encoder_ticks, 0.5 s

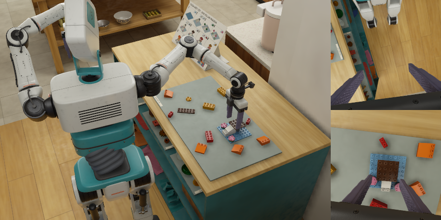R joints 97 48 98 104 89 76 -66, -6 -643 886, 0 0 -100, -100 -7 0, 78. L joints 128 6 -100 71 -53 97 -116, 440 -6 1171, 0 0 -100, 0 100 0, 128. Torso joints 370. Base. Camera -1179 69 2165, 71 -22 -67, -32 -95 -3
3153,2599,3160,3227,3057,2917,1300,78,3501,2116,910,2861,1447,3152,733,128,370,0,0,2048

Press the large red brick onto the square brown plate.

3168,2512,3174,3492,3113,2901,1278,78,3502,2116,911,2861,1448,3153,733,128,369,0,0,2048
